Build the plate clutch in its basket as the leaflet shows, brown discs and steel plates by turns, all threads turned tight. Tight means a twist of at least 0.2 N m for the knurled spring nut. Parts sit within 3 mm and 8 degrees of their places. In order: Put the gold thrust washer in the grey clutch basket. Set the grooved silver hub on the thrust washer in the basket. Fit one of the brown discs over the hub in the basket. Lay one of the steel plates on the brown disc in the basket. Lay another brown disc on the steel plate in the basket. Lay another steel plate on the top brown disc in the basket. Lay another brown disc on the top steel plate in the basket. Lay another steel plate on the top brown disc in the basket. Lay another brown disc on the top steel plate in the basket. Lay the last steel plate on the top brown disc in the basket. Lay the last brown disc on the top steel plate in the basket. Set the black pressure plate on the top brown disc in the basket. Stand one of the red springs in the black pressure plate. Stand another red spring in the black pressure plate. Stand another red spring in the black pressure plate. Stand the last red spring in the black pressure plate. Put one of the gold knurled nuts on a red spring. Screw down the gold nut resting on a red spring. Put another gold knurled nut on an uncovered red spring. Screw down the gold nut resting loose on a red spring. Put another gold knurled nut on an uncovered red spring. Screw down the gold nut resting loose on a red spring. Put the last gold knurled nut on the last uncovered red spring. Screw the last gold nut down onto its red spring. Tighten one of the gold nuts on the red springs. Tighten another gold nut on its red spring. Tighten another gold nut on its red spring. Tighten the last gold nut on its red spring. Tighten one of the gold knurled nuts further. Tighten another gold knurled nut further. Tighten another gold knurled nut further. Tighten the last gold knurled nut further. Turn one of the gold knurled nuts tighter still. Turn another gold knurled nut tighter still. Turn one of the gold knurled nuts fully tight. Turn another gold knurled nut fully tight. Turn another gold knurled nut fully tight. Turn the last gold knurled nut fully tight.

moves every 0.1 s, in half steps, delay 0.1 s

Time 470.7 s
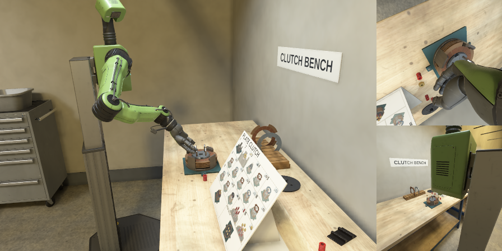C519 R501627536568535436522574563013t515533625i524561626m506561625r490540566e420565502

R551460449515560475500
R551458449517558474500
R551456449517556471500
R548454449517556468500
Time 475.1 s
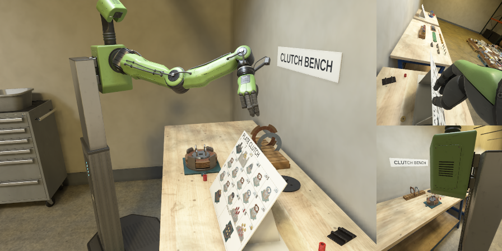C519 R561572493521598493469500405013t515533625i524561626m506561625r490540566e488547535

R501498502 B500500580
B500500579
B500500576
B500500570
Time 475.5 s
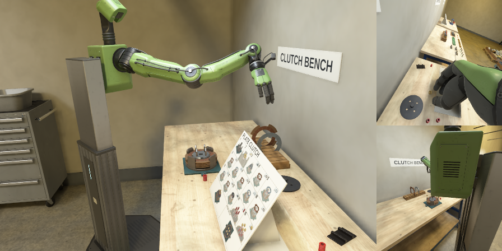C519 R585572537522598498491500400013t515533625i524561626m506561625r490540566e503547560

R498500500500500500500 B500500562
R500500498 B500500553
B500500542
R500498496 B500500529
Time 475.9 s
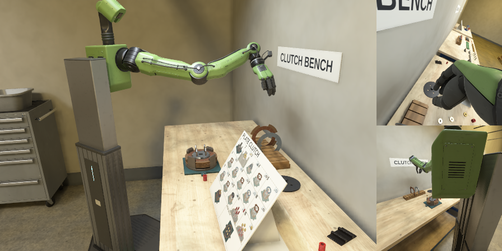C519 R595572572522598502509500400013t515533625i524561626m506561625r490540566e511548583

B500500515
R500498494
hold
hold
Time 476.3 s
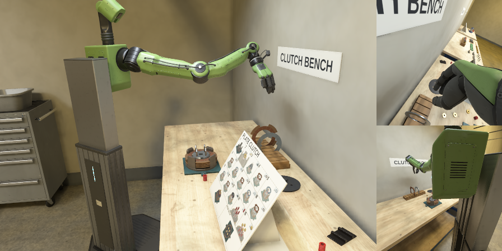C519 R597572580522598503513500401013t515533625i524561626m506561625r490540566e513547590

hold
hold
hold
R500506500e500506500
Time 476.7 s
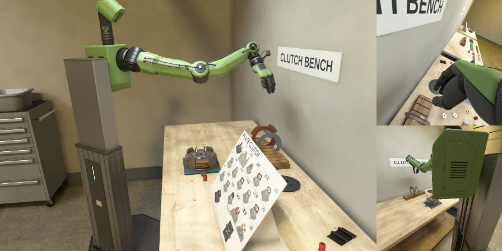C519 R597572580522598503513500401013t515533625i524561626m506561625r490540566e513547590

R500516500e500516500
R498528500e500530500
R498540500e500542500
R500550500e500548500
